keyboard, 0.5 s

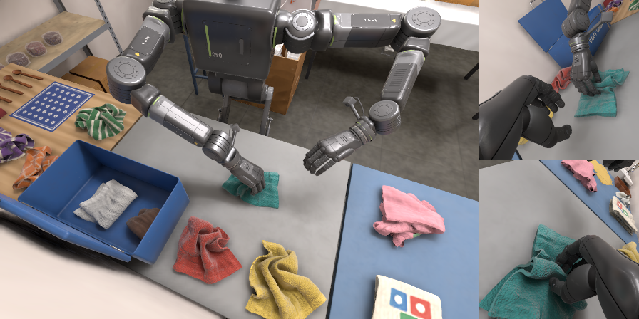R 39 713 365, 0 100 0, 94 0 -33, 14, tips 16 35 123, 21 64 126, 4 65 125, -13 63 122, -28 63 109. L 223 581 363, -34 93 -15, 85 38 37, 30, tips 15 -24 125, 21 -69 125, 4 -69 125, -13 -70 122, -28 -71 110. Base. Camera 1514, 0 84 54, 100 0 0

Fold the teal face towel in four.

R> d6 s1 z28 thumb -1 -20 2 index 0 13 1 middle 1 10 0 ring 0 7 0 little 0 8 0
